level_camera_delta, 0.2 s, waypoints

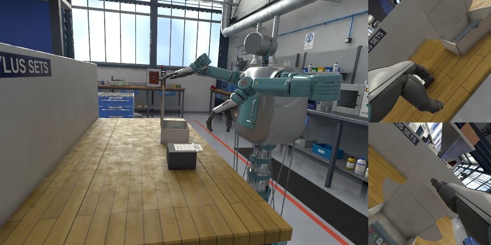R -35 71 1241, -25 97 -5, -95 -25 -19, 30, tips 56 104 74, 27 143 96, 5 154 102. L 171 227 945, -1 100 0, 100 1 4, 63, tips 15 -8 124, 24 -86 125, 7 -86 125. Base. Camera 365, 1 21 98, 100 -5 0

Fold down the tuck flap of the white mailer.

R496507496500501500499t500500500i500500500m500500500 L504500494500500500501t500500500i500500500m500500500 B500500500
